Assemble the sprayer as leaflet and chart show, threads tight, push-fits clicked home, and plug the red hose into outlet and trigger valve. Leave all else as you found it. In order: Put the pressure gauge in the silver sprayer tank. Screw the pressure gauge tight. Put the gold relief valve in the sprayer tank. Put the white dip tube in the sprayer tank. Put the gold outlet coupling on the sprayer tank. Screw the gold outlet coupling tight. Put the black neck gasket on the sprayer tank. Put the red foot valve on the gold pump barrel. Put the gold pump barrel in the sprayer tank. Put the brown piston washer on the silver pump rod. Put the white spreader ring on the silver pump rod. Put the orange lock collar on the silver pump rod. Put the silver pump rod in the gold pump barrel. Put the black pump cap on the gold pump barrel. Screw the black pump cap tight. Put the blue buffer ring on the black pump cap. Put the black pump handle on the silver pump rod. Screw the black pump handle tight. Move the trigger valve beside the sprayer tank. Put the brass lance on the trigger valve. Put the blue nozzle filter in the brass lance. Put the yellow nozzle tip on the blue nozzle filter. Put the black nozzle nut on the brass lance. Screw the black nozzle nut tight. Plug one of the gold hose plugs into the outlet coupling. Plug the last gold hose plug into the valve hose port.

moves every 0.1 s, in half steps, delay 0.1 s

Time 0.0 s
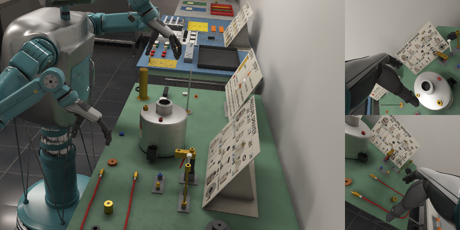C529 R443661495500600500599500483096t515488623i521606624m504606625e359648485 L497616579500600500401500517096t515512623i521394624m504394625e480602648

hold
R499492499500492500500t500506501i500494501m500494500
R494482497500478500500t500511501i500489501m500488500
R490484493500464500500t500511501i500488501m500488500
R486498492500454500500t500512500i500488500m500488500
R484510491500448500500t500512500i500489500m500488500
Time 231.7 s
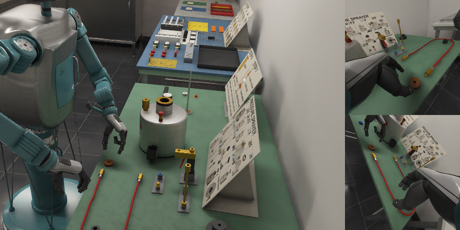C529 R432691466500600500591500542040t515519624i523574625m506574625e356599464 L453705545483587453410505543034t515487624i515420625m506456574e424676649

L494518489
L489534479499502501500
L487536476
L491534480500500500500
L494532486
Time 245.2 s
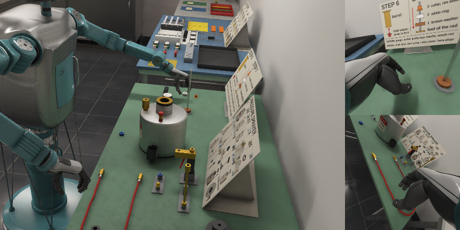C529 R432691466500600500591500542040t515519624i523574625m506574625e356599464 L528704691525586455409505459020t515478624i516429625m506457574e424646712

L493494589501480499500i499494501
L494504579501482499500t500503500
L496510565500486500500
L497510538501492501500t500501500
L499504513
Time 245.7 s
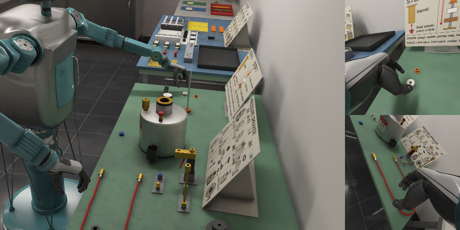C529 R432691466500600500591500542040t515519624i523574625m506574625e356599464 L526704713532586460417505444025t515481624i515425626m506457574e421643715

hold
hold
L508518488
L515534478
L516540477
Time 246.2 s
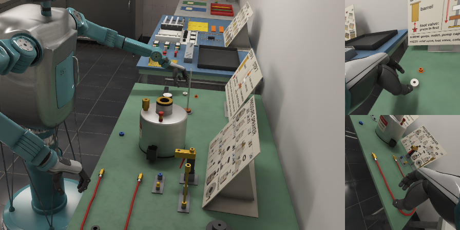C529 R432691466500600500591500542040t515519624i523574625m506574625e356599464 L527705715532587461418505443026t515482624i515425626m506457574e422644714

L515536484
L511534488
L508530491
L504518496
hold
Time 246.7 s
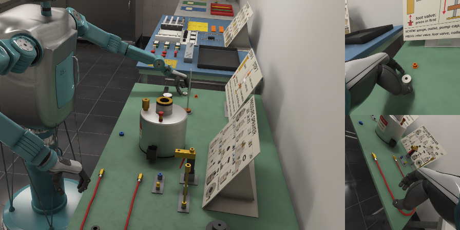C529 R432691466500600500591500542040t515519624i523574625m506574625e356599464 L530715710532587461418505444026t515482624i515425626m506457574e427650707

hold
Lt499500500
Lt499497500i500504500
Lt499495500i500506500
Li500506500
Lt499495500i500506500
Lt499495500i500506500
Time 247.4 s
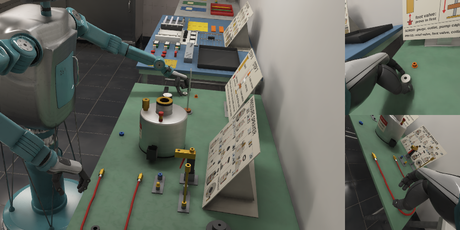C529 R432691466500600500591500542040t515519624i523574625m506574625e356599464 L530715710532587461418505443021t516479625i515430626m506457574e428650706

Lt499495500i500506500
Lt498495500i500506500
Lt498495500i500506500
Lt498498499i500503499
Lt499494498i501506498m500500499
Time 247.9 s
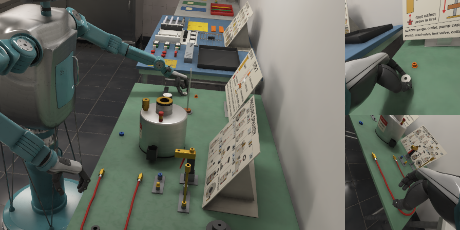C529 R432691466500600500591500542040t515519624i523574625m506574625e356599464 L530715710532586461418505443013t516475625i515437626m506457574e428650706

Lt499491497i501508497m500500497
hold
Li501508498m500500497
Lm500500497
Lm500500497
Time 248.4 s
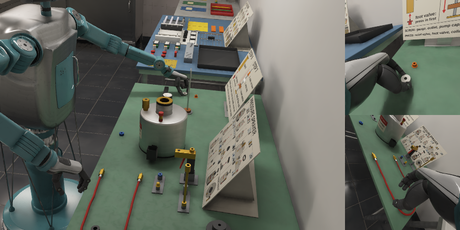C529 R432691466500600500591500542040t515519624i523574625m506574625e356599464 L530715710532587461418505443012t517474624i515438625m506457571e428650706

L500500500
L500488500m500500497e496488513
L500476500t499493499i501507498m500500497
L500478500t501495500i501505499m500500497
L500490500i501504499m500499499
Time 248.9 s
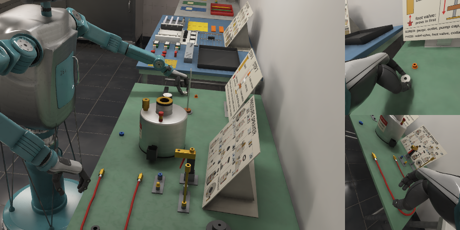C529 R432691466500600500591500542040t515519624i523574625m506574625e356599464 L530713710532587461418505443012t515474624i515438626m507456567e427648708

Lm500500501
hold
L500492500
L500454500
L500412500
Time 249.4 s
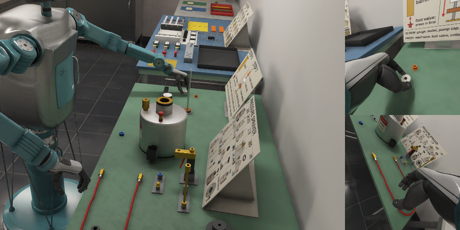C529 R432691466500600500591500542040t515519624i523574625m506574625e356599464 L530711710532587461418505443012t516474625i516437626m507456567e427647709

L500390500
L499388499
L500390500t500494498i500507498
L500390500t501493498
L500390497t501494498m500499499
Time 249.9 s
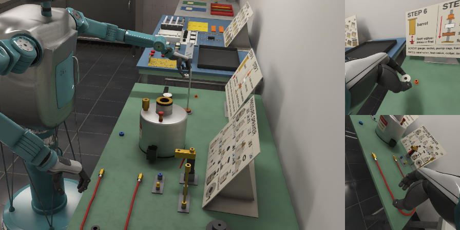C529 R432691466500600500591500542040t515519624i523574625m506574625e356599464 L530685710532587462418505443012t516474625i515437626m507456567e422637718

L500394492t501496499i501505499m500499500
L501412473499506501500t500496499
L504432449499512501500m500500501e513478498
L506456421500518500500
L504470402500520500500
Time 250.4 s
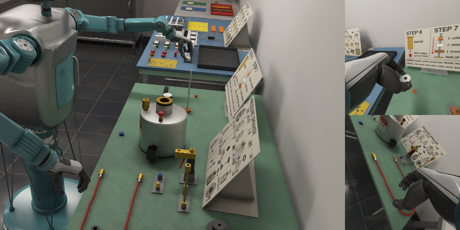C529 R432691466500600500591500542040t515519624i523574625m506574625e356599464 L530659704530587460416505447013t517474624i515437626m507456567e423629720

L504478394499522501500
L505476392500522500500
L505476392499522499500
L505478395497522500500
L505490404499520501500
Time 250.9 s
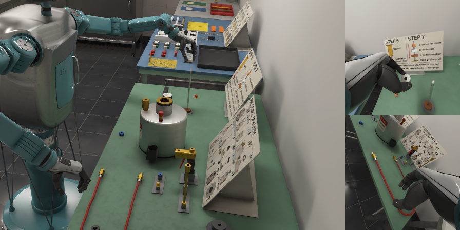C529 R432691466500600500591500542040t515519624i523574625m506574625e356599464 L532652676522586455407505464013t517474624i515437626m507456567e432630714

L505500419500516500500
L503504453500510500500
L500502486
hold
hold
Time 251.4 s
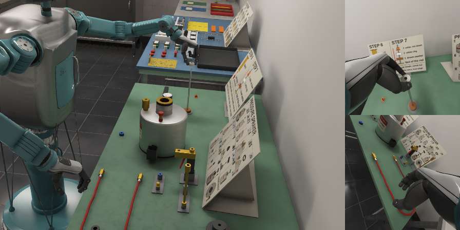C529 R432691466500600500591500542040t515519624i523574625m506574625e356599464 L532651660516587452403504475013t517474624i515437626m507456567e438632708

L500512500
L501522501501500499500
L501518501
hold
hold
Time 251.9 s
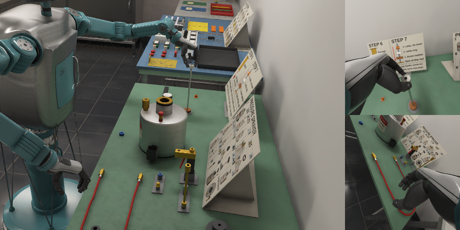C529 R432691466500600500591500542040t515519624i523574625m506574625e356599464 L532654660516587453403505475013t517474624i515437626m507456567e437634708

hold
L500506500496500499500
L500512500493500499500
L500514500
L500514500
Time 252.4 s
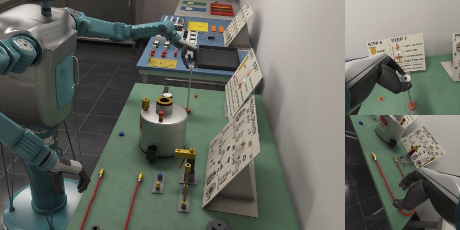C529 R432691466500600500591500542040t515519624i523574625m506574625e356599464 L532656660517585450403504475013t517474624i515437626m507456567e437635708

L500514500
L500514500e497498503
hold
hold
L500500500
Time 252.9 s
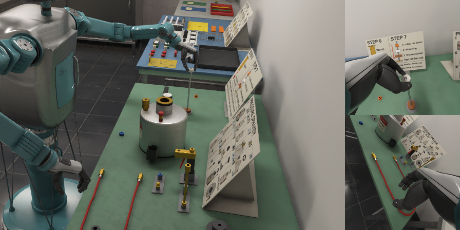C529 R432691466500600500591500542040t515519624i523574625m506574625e356599464 L532659660517585450403504475013t517474624i515437626m507456567e436635709

hold
L500506500
L500534500
L500566500
L500582500503500500500
L500584500
L500582500
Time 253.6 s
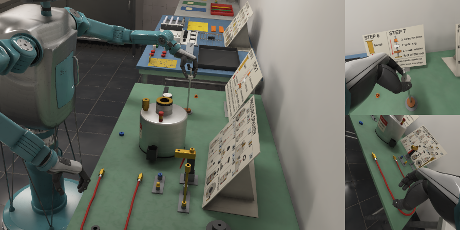C529 R432691466500600500591500542040t515519624i523574625m506574625e356599464 L532671660517585451403505475013t517474624i515437626m507456567e434639708

L500582500503500500500
L500584500
L500584500
L500582500503498500500
L500580500e504522479
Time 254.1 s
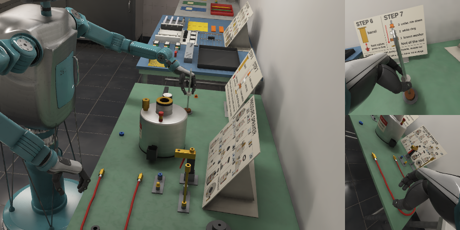C529 R432691466500600500591500542040t515519624i523574625m506574625e356599464 L532693660516586452403505476013t517474624i515437626m507456567e433648704

L500570500e505518480
L501554501
L500540500
L500526500
L500514500501500501500
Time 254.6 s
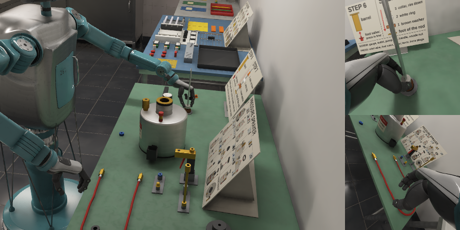C529 R432691466500600500591500542040t515519624i523574625m506574625e356599464 L533710660517587453403505475013t517474624i516437626m507456567e434653698

hold
hold
hold
Lt500498500i500502500
Lt501500500i500501500
Lt500501500i500499500
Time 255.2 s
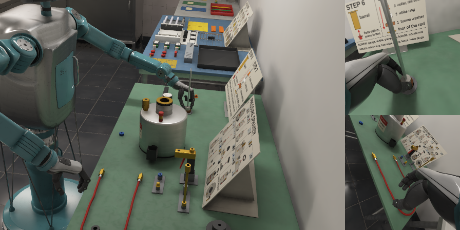C529 R432691466500600500591500542040t515519624i523574625m506574625e356599464 L533711660516587454403505475013t517475624i515437626m507456567e434653698

Lt500502500i500498500
Lt500502500i500497500
Lt500503500i500497500
Lt499507500i500490500m500500502
Lt499505500i500491499
Lt499502500
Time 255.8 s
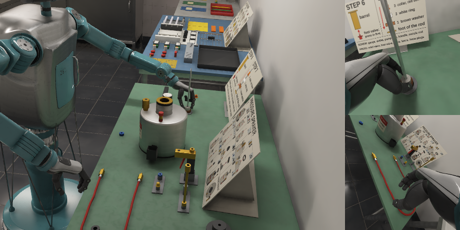C529 R432691466500600500591500542040t515519624i523574625m506574625e356599464 L533712660516587454403505475020t517479624i516432626m507456567e434653698

Lm499501505
Lt499499500
Lm500500504
L497492509i500501500
L492476523
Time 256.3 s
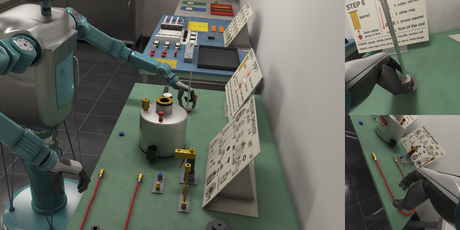C529 R432691466500600500591500542040t515519624i523574625m506574625e356599464 L533711660516587454403505475025t515481624i515425625m506457573e434653698

L488464536
L487460540
L490468529
L495486514
hold
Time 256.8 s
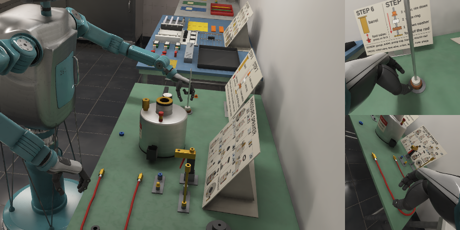C529 R432691466500600500591500542040t515519624i523574625m506574625e356599464 L530703667516587454403505475025t515481624i516426625m507456574e430649705

L500500500
hold
B504502500
B515509500
B528517500
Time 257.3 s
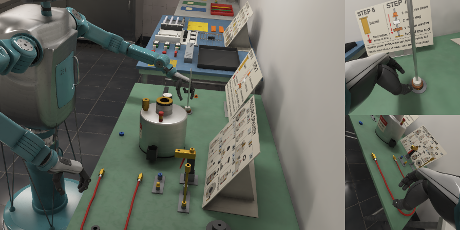C529 R433691467500600500591500542040t515519624i523574625m506574625e357599464 L531702668516587454403505475025t515481624i516426625m507456574e431649706

B536522500
B536522500
B529518499
B516510499
hold
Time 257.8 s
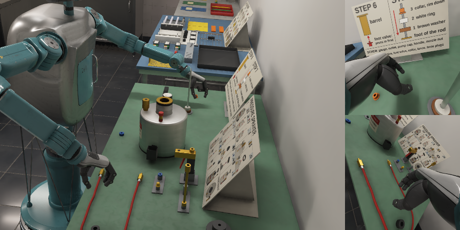C529 R452691476500600500591500542040t515519624i523574625m506574625e375599473 L550703677516587454403505475025t515481624i516426625m507456574e449649715

hold
hold
hold
hold
hold
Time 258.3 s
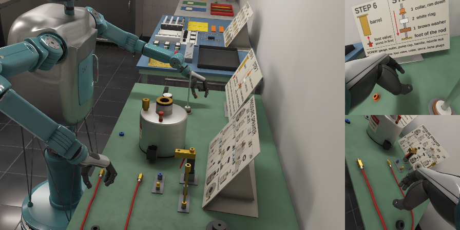C529 R452691476500600500591500542040t515519624i523574625m506574625e375599474 L549703677516587454403505475025t515481624i516426625m507456574e450649715

L497500506t500499500i500499500
L495498537i499500500
L491496571t500491499i500508499m500500499
L487496587t500498500i500501500m500500501
L487496587499500499500t500495499i501504500m499500500
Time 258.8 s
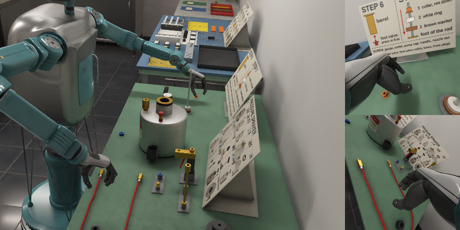C529 R452691476500600500591500542040t515519624i523574625m506574625e376599474 L548703687516587454403505475019t515477624i515429625m507456573e448647718

L489496588t500502501i500499501m500500501
L487498587t500502500
L488508577499498501500
L492516561t500501500
L495512534500500500500
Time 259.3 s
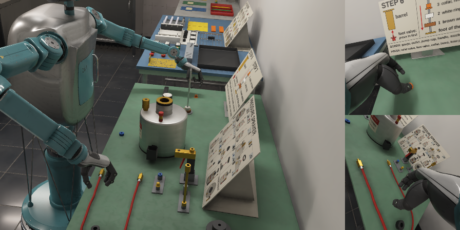C529 R452691476500600500591500542040t515519624i523574625m506574625e376599474 L544703709517587453403504474020t515478624i515429626m507456574e444644723

L498504511
hold
hold
hold
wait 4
L504516487
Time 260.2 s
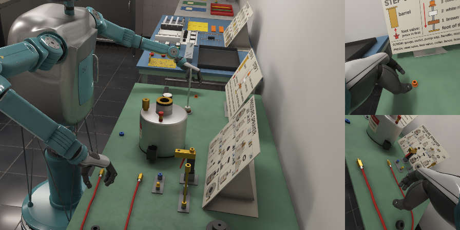C529 R452691476500600500591500542040t515519624i523574625m506574625e376599474 L544704712517587453403505475020t515478624i515429626m507456574e444645722

L506532476
L506540473
L506536479
L505532486
L504528490
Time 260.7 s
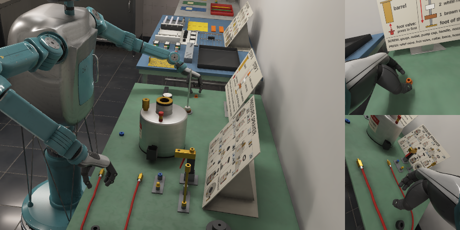C529 R452691476500600500591500542040t515519624i523574625m506574625e376599474 L545711707517587453403505475020t515478624i515429626m507456574e446649718

L503518494
L501506499500500500500
L500500500
hold
Lt500497500i500504500
Lt500495500i500506500
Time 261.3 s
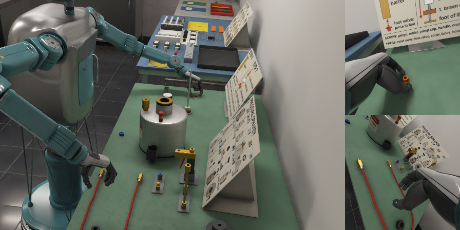C529 R452691476500600500591500542040t515519624i523574625m506574625e376599474 L546715705517586453403505475020t515478624i515429626m507456574e447651715

Lt500495500i500506500
Lt500495500i500506500
Lt500496500i500506500
Lt499496500i500506500
Lt500496500i501507500
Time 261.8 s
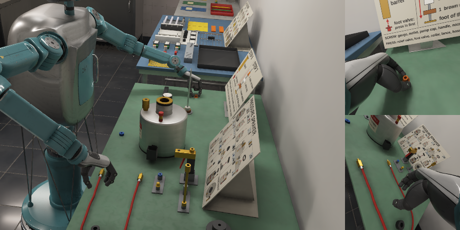C529 R452691476500600500591500542040t515519624i523574625m506574625e376599474 L546715705517587453403505475010t515471624i515437626m507456574e447651715

Lt500496500i501507500
Lt500499500i500503499
Lt500496499i500505498m500500499
Lt501491497i502508496m500500497
Lt501488496i502510496
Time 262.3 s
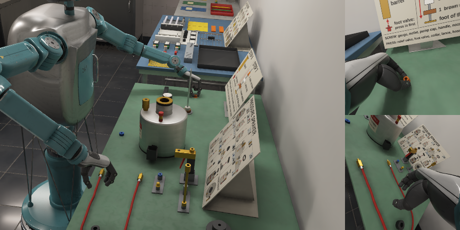C529 R452691476500600500591500542040t515519624i523574625m506574625e376599474 L546715705517587453403505475005t515470625i516442626m507456574e447651715

Lm500500497
Li501510497m500500497
Lm500500497
Lm500500497
hold
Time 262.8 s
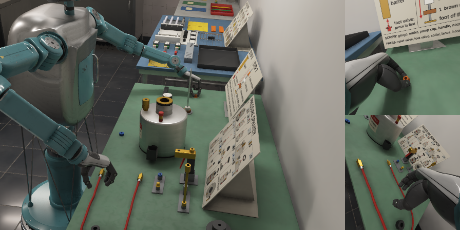C529 R452691476500600500591500542040t515519624i523574625m506574625e376599474 L546715705517587453403505475003t515468624i516443626m507456569e447651715

L500498500i502511496m500500497
L500486500
L500474500
L500480500m500500497
hold
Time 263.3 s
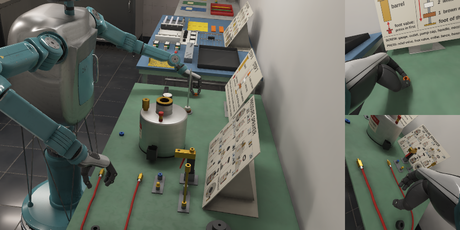C529 R452691476500600500591500542040t515519624i523574625m506574625e376599474 L546712705517587453403505475003t515468624i516443625m507456566e447649717

hold
L500454500
L500408500e484448546
L499388501e486438547
L499392499e488446536
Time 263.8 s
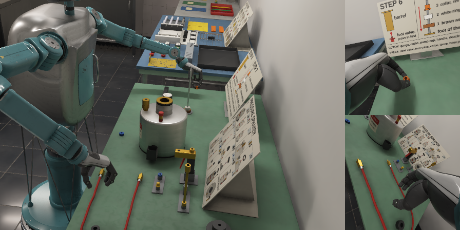C529 R452691476500600500591500542040t515519624i523574625m506574625e376599474 L546699705517587453403505475003t515468624i516443625m507456563e445644722

L500394500e490452529
L500392500
L500392500
L498394496500504500500
L492410479500510500500
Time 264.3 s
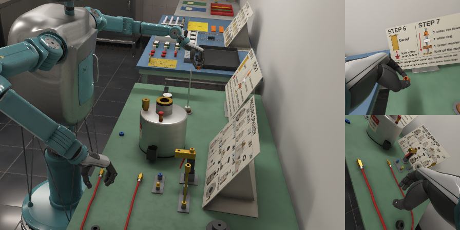C529 R452691476500600500591500542040t515519624i523574625m506574625e376599474 L546670705517587453403505475003t515468624i516443625m507456563e442631730

L489428456500520500500
L482452431500530500500
L477468410500540500500
L474476402500544500500
L474476399499544501500
